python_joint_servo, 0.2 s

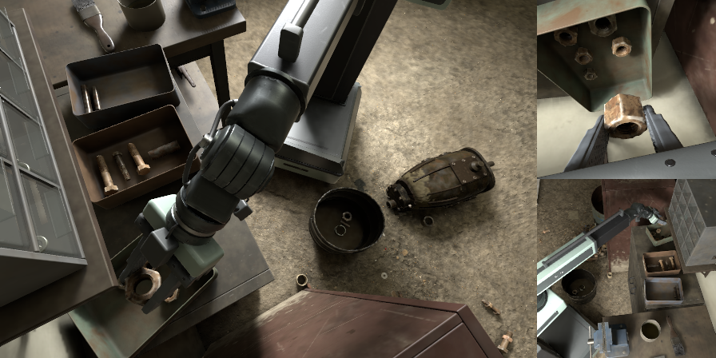R joints 8 227 -24 -45 33, 960 -199 1039, 66 -38 -64, 50 87 0, 47. Torso joints 704. Camera 906 -47 1490, -35 -5 -93, -29 95 6
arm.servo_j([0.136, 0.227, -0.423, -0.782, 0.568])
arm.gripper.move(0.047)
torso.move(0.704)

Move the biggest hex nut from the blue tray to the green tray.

arm.servo_j([0.136, 0.228, -0.420, -0.786, 0.565])
arm.gripper.move(0.034)
torso.move(0.677)
